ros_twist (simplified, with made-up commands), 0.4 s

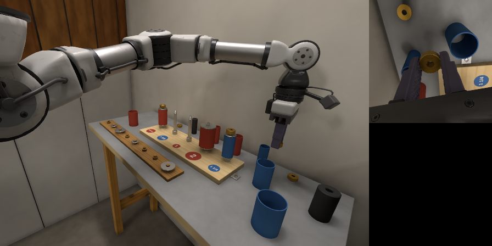R 637 -412 121, 1 0 -100, -96 28 -1, 26. Base. Camera 137 -335 327, 86 36 -35, 40 -92 4

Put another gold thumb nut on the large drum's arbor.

twist: {linear: {x: 0.020, y: 0.100, z: 0.039}, angular: {x: 0.00, y: 0.00, z: 0.71}}
gripper: {position: 0.020}
cmd_vel: {linear: {x: 0.000, y: 0.000}, angular: {z: 0.000}}
